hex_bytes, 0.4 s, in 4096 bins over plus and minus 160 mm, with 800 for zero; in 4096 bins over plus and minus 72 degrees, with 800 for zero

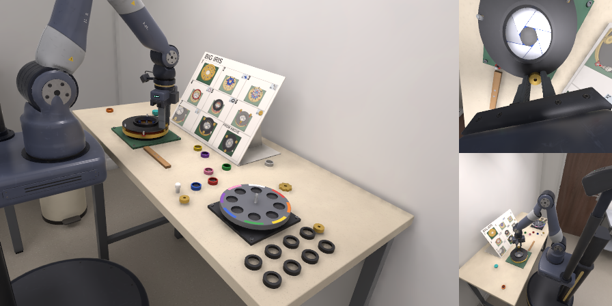R -182 407 1047, 0 100 0, 25 0 97, 23. Base. Camera 468, 4 43 90, 100 -9 0

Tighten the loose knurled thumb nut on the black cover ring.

7FE7F6802801801DB6FFF800800800
